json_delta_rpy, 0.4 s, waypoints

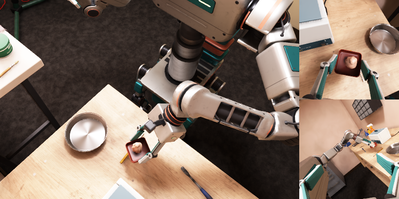R 375 -240 1183, 21 97 -7, 89 -22 -40, 144. L 650 199 980, 50 -24 -83, -47 -88 -3, 69. Camera 842 351 1744, -40 -28 -87, -63 77 5

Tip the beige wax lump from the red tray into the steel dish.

{"right": {"position": {"x": 0.0, "y": -0.2, "z": 0.0}}, "left": {"position": {"x": 38.6, "y": -95.5, "z": 6.7}, "rotation": {"roll": 2.0, "pitch": 0.1, "yaw": -20.0}, "grip": 0.41}}
